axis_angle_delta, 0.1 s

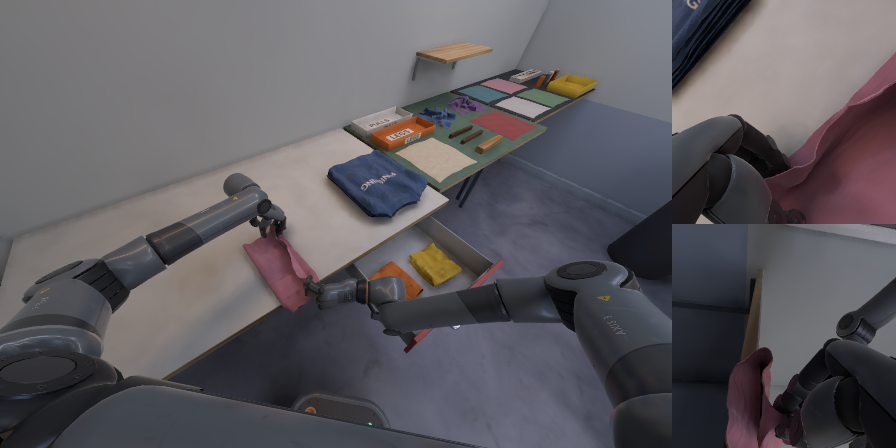R 411 124 825, 47 78 -41, -69 62 37, 0, tips 11 44 122, 24 48 124, 6 54 128, -13 48 121. L 587 309 824, -14 31 -94, -68 66 32, 24, tips 17 -26 124, 25 -67 124, 6 -67 125, -14 -67 121. Base. Head 9 49. Camera 128 11 1437, 65 10 -75, 15 -99 0

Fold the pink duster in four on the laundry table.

right position: 0.1 -0.2 0.0; rotation: 0.19 -0.75 0.64 0.1; gripper: 0.1; thumb: 0.6 -1.0 0.0; index: 0.1 1.3 0.1; middle: 0.0 1.1 -0.2; ring: -0.1 1.6 0.1
left position: 0.2 0.0 0.6; rotation: -0.89 -0.45 0.08 6.3; gripper: 2.5; thumb: 0.0 0.0 0.0; index: 0.0 -0.1 0.0; middle: 0.0 0.0 0.0; ring: 0.0 0.0 0.0
base: 0.0 0.0 0.0
